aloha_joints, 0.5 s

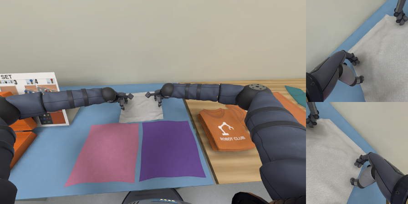R joints 85 28 -102 90 49 -55 68, 625 -65 17, 3 1 -100, 98 20 3, 43, tips 15 18 124, 24 76 125, 6 76 125, -9 40 66, -21 39 59. L joints 89 42 -108 99 48 -54 72, 609 167 17, 2 0 -100, -100 8 -2, 44, tips 15 -18 125, 23 -76 126, 6 -76 125, -10 -40 66, -22 -39 60. Torso joints 619. Base. Head -3 46. Camera 131 -4 532, 70 -4 -72, -5 -100 0
[1.548, 0.726, -1.879, 1.728, 0.831, -0.935, 1.257, 0.45, 0.015, -0.018, 0.125, 0.023, -0.076, 0.126, 0.006, -0.076, 0.125, -0.010, -0.040, 0.066, -0.022, -0.039, 0.060, 1.481, 0.486, -1.783, 1.579, 0.847, -0.967, 1.190, 0.45, 0.015, 0.018, 0.124, 0.024, 0.076, 0.125, 0.006, 0.076, 0.125, -0.009, 0.040, 0.066, -0.021, 0.039, 0.059, 0.619, 0.000, 0.000, 0.000, -0.051, 0.800]

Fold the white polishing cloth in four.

[1.538, 0.722, -1.880, 1.719, 0.823, -0.929, 1.260, 0.35, 0.016, -0.027, 0.123, 0.023, -0.071, 0.125, 0.006, -0.073, 0.124, -0.010, -0.040, 0.064, -0.021, -0.039, 0.058, 1.473, 0.481, -1.785, 1.568, 0.844, -0.961, 1.187, 0.37, 0.016, 0.025, 0.123, 0.024, 0.072, 0.125, 0.006, 0.072, 0.124, -0.010, 0.040, 0.065, -0.021, 0.039, 0.058, 0.619, 0.000, 0.000, 0.000, -0.051, 0.800]
